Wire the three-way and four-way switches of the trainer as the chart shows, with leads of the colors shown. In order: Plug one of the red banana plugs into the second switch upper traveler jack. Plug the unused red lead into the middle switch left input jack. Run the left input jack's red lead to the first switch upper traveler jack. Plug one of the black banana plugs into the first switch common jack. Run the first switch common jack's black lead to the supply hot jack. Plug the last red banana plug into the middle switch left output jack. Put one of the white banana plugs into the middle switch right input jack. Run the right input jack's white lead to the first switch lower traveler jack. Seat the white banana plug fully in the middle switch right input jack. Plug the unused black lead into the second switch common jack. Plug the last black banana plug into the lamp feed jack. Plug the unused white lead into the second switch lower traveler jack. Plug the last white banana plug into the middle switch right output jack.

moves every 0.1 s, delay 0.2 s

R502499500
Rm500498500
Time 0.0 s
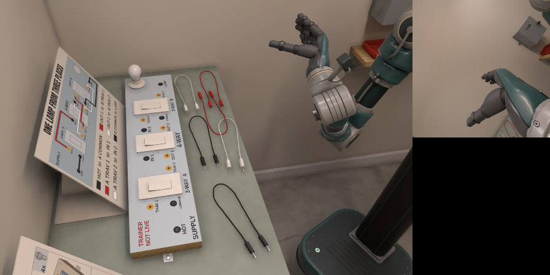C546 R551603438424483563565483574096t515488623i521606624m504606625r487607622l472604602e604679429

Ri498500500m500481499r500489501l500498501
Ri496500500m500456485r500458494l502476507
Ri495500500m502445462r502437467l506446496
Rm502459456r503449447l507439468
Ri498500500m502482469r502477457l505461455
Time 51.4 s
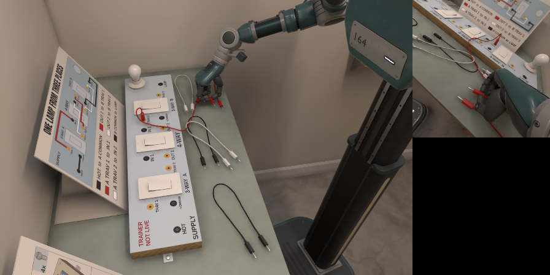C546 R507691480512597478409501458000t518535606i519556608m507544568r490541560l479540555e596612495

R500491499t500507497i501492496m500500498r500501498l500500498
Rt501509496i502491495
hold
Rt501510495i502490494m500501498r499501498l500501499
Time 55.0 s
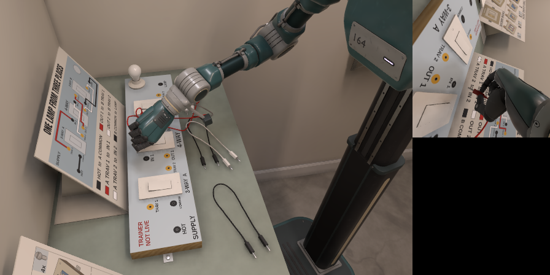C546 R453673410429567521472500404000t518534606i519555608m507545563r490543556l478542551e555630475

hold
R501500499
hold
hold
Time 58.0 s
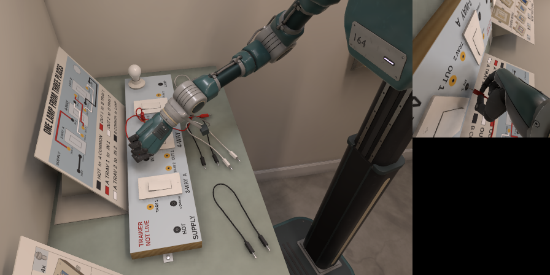C546 R452681409428567520475501403000t517535606i519555608m507545563r490543556l478542551e554631473

R505505500
R506505501
R508503501501500501500
R510502501502500504500
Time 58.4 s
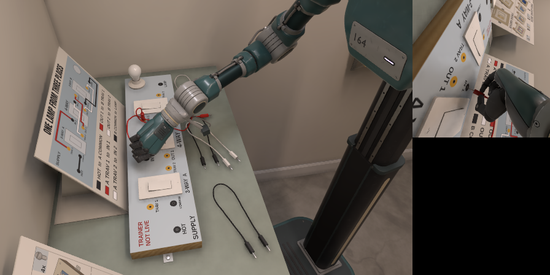C546 R453681410428566520475501403000t516535606i519555608m507545563r490543556l478542551e554631474

R511501499502500510500
R510499497503500515500
R510500496504501517500
R510501496504501517500
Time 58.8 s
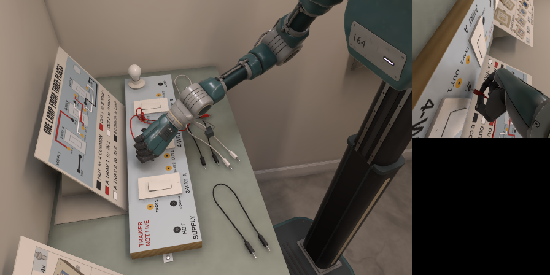C546 R456681410422559521475501403000t517535606i519555609m507545563r490543556l478542551e564635470

R507502497503500511500
R504501499
hold
hold
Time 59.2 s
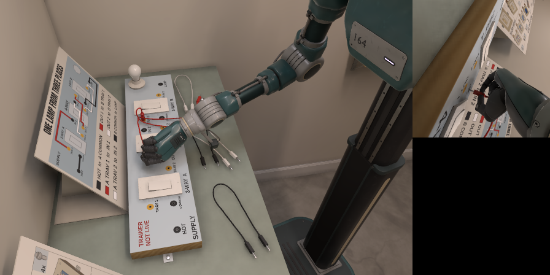C546 R458681409413542524474501403000t516535606i519555609m507545563r490543556l478542551e573639461

hold
hold
R500500500t504513493i503488492l501500500
R498501500t504519489i504482487
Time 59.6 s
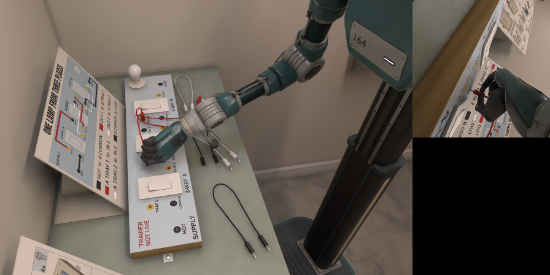C546 R458681410413542524474501403001t517535606i519555609m507545563r490543556l478542551e573639461

R499503500t505522487i505480485
R501504499t504522486i505479484
R503505500
R504505500
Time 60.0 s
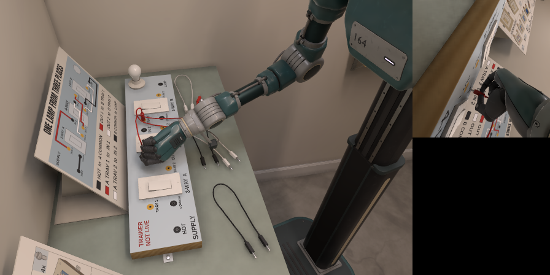C546 R457682410413542524474501403000t517535606i518555609m507545563r490543556l478542551e573639461

R504505500
hold
hold
R503503501
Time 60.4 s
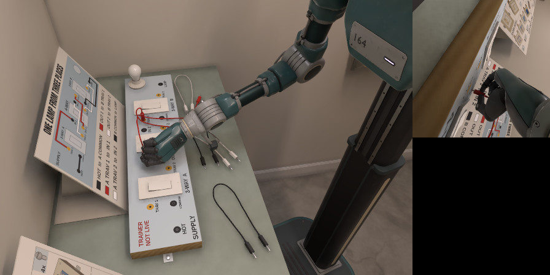C546 R458683410413542524474501403000t517536606i518556609m507545563r490543556l478542551e573639460

R503505502
R504508503
R505512503
R506513504
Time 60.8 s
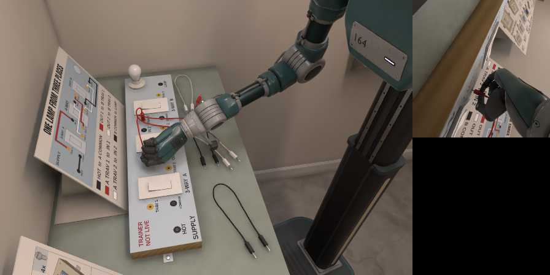C546 R458683410412542524474500403000t516536606i518556610m507545563r490543556l478542551e573639460

R506514504t506520487
hold
Rt504520487
hold
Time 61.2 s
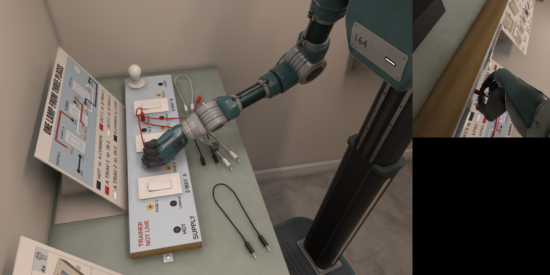C546 R459685410412541523474500403000t516537606i518557610m507545563r490543556l478542551e574640460

hold
R503502501t504517489i505480485
R501496498t504514491i504482487
R501495498t504513492i504484488
Rt503512493i504485490
Rt502511493i503486490
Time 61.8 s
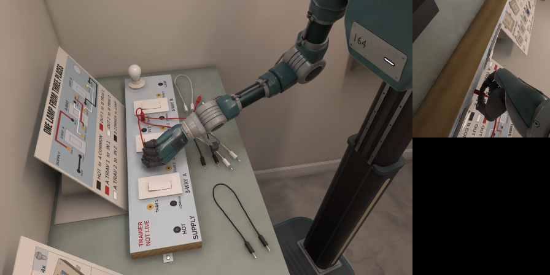C546 R458684410413543524474501404000t517537606i518556610m507545563r490543556l478542551e574640460

Rt501510494i503487491
Rt501508496i502490494
Rt500503499i500496498
Rt500499500i500501500
Rt500499500
Rt500498500i500502500
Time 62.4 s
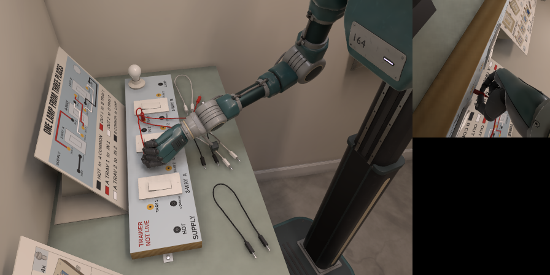C546 R459684410413543524474501404000t517536607i518556610m507545563r490543556l478542551e574640460

Rt500497500i500503500
Rt500494500i499507499m500500502r500499501l500499501
Rt500491501i499509498m500499505r500500503l500500503
Rt500494501m500500506r500499504l500499504
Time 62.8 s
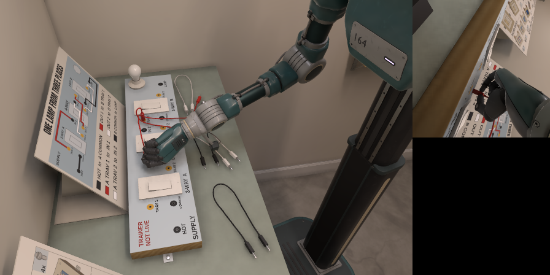C546 R459684410413543524474501404004t517533607i518559610m507545563r490543556l478542551e574639460

Rt500498500i500503499m500500506r501497505l501497504
Rm500500506r500498505l501498504
R505497499t500501499r500499504l501499504
R509494498t500500499r500500503
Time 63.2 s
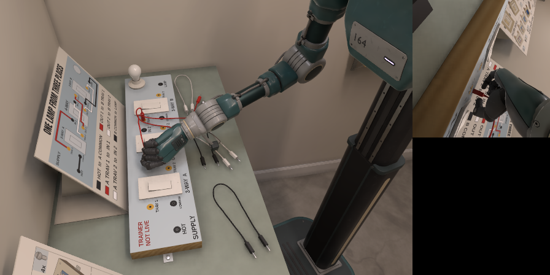C546 R459684410413543524474501404014t517527607i517567608m507544570r490541561l478539556e574639460

R516493496499500498500m499499501r500500502
R520491494499500496500r500500502l500500501
R523488494498501493500m500500501
R522485494497501491500
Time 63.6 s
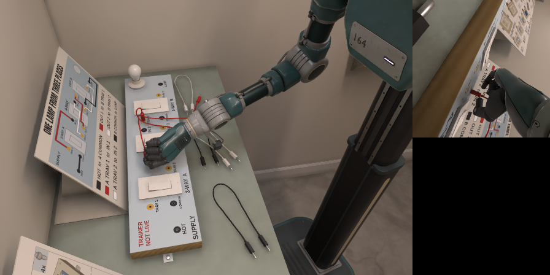C546 R463682409414545524474501403013t517527606i517567608m506544574r490540565l479539559e578639462

R519482495497500489500e499492518
R514481496498500489500
R508487498499500493500
hold
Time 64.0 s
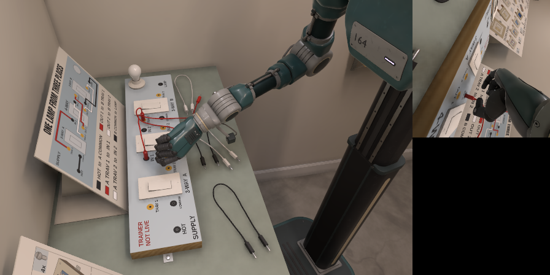C546 R471675407421557522473501404013t517527606i517567608m506544574r490540566l478539560e578636468

hold
R500500499500500500500
hold
hold
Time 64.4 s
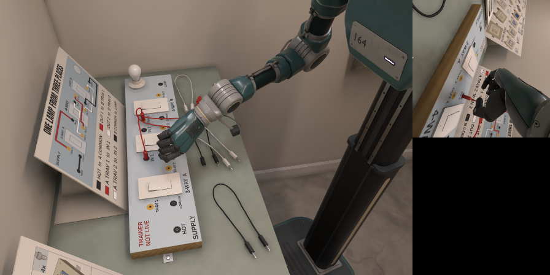C546 R472673406423560522473501404013t517527606i517567608m506544574r490540566l478539560e578635469

hold
hold
R508497501499499499500
R516494503498498497500
R523492505496496493500
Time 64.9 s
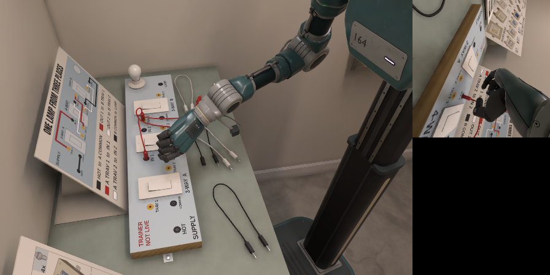C546 R473673406423561521474501403013t517527606i517567608m506544574r490540566l478539560e578635470

R526491506493493488500
R521493506492490483500
R513498507492489481500
R507501509494490481500e452454543
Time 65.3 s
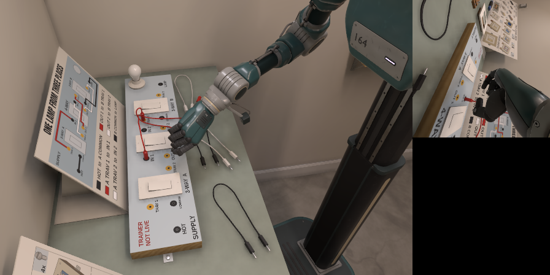C546 R483670408432573508483496402013t517527606i517567608m506544574r490540566l478539560e573625486

R505501512495491482500
R505501513497492484500
R503502515498493487500
R503502514498494489500
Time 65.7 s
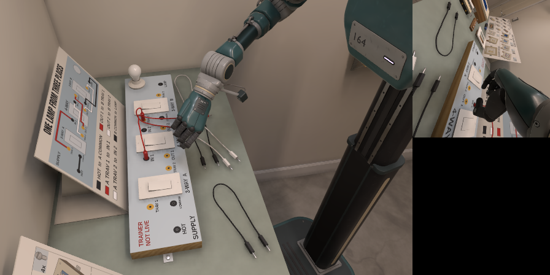C546 R486670412452588494495491401013t517527606i517567608m506544574r490540566l478539560e554605501

R503502515499495490500e473464509
R503502515500495490500
R504502516501495489500
R504502521501493487500
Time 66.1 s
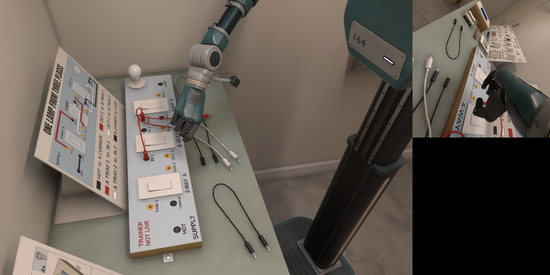C546 R487672417467594489502489401014t517527606i517567608m506544574r490540566l478539560e542590505

R505504527501491484500
R506505537503489481500
R507507545505487479500
R507510552508487480500
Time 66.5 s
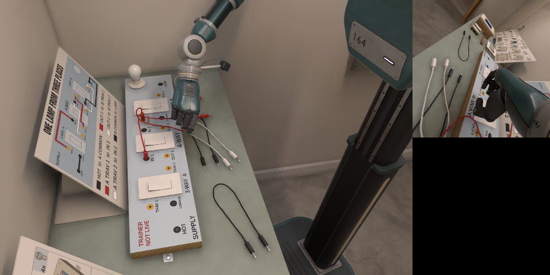C546 R490673429490599488513490401014t517527606i517567608m506544574r490540566l478539560e540587506

R508514554510487481500
R508521549511489484500
R507527539510491487500
R505526524507494492500
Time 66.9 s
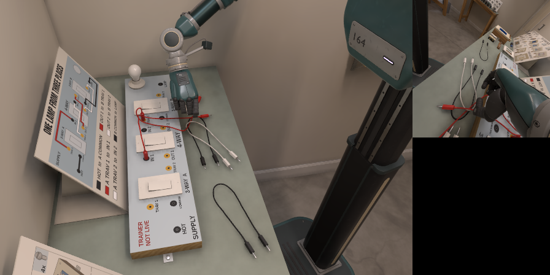C546 R493679451517599500528495404014t517527606i517567608m506544574r490540566l478539560e537591503

R503520510504497497500
R502511503
hold
hold
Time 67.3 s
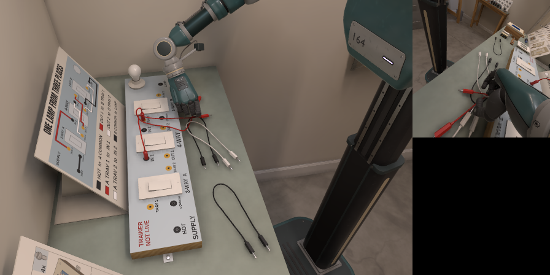C546 R494688458524597507533498406014t517527606i517567608m506544574r490540566l478539560e535598499

hold
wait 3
R508506499500496501500
R514513498499492503500
R517517498498490503500
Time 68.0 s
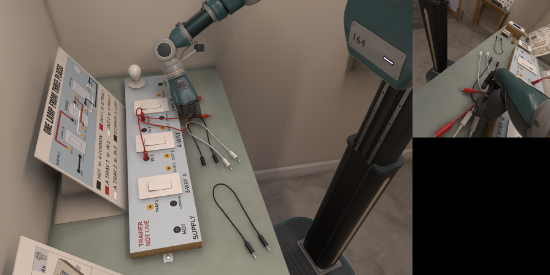C546 R494688458523597507534499406014t517527606i517567608m506544574r490540566l478539560e536598498

R515517499499491503500
R510515499499495502500
R506511499500498501500
R503505500500499501500
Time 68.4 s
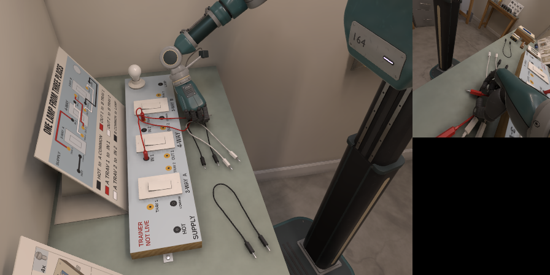C546 R500695458519598508546499411014t517527606i517567608m506544574r490540566l478539560e537601497

hold
R501501499500500500500
hold
hold
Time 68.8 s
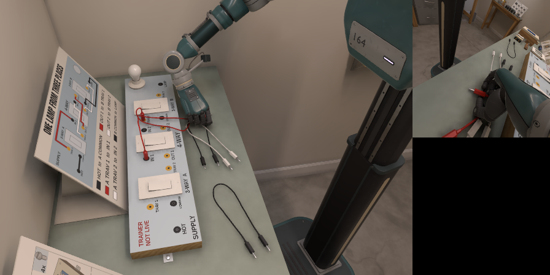C546 R501697458518598508547499412013t517527606i518567608m506544574r490540566l478539560e538602497

Rt500503500i500497500
Rt500505500i500495500
R501500500
Ri501495500
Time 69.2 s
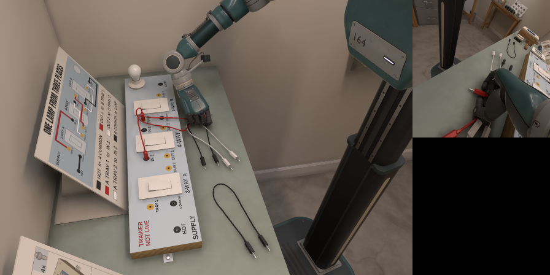C546 R501697458518598508547499412012t518528606i518565608m506544574r490540566l478539560e538602497

Ri501495500
Rt500502500i501495500
Rt500502500i500495500
Rt500503500i500495500
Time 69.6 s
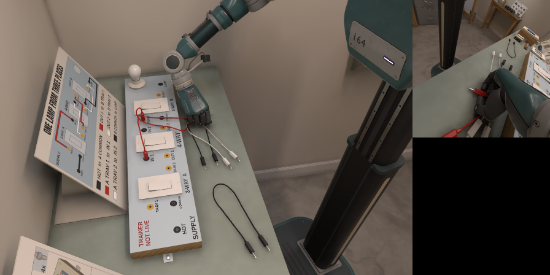C546 R501697458518598508547499411005t518532606i519559608m506544574r490540566l478539560e538602497

Rt500499500i499500500
Rt500503498i500496498m500500499r500500499l501500499
Rt501507497i502493496m500500497r500500497l501500497
Rt501510496i502491495
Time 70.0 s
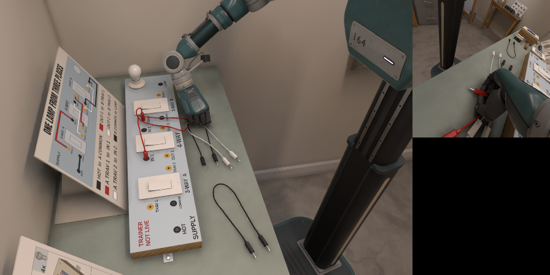C546 R501697458518598508546499411003t518533606i518557608m507544574r490540566l478539560e538602497

Rm500500497r500500497l501500497
R502497499t501509496i501491495m500500497r500500497l501501497
R502494499m500500497e498494503
R501491499i501491496m500500497r500500497l500500498
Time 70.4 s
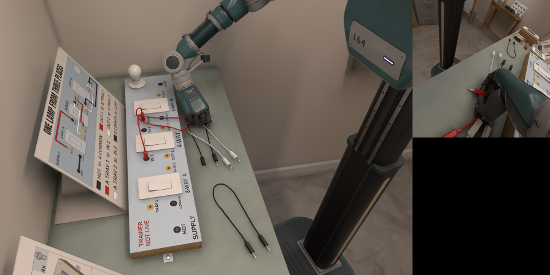C546 R501697458518598508546499411000t518535605i519555607m507544571r490540563l479539556e538602497

R501488500t500506498i501494497m500500497r500500497l500500498
R501485500t501503499i501496498m500500497l500500498
R501483500m500500497r500501498l500501498
R501482499t501504498m500500497
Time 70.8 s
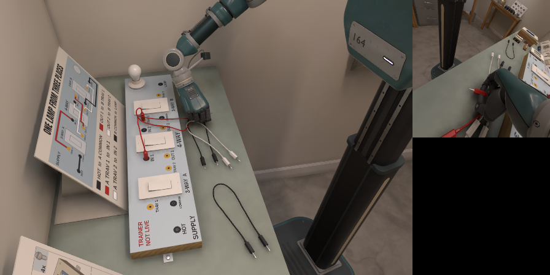C546 R501693458518598508547499412000t517535606i519556608m507544567r490540559l479540553e537598500

R501483499m500501498l500501499
R501489499r499501499l500501500
hold
R502499500
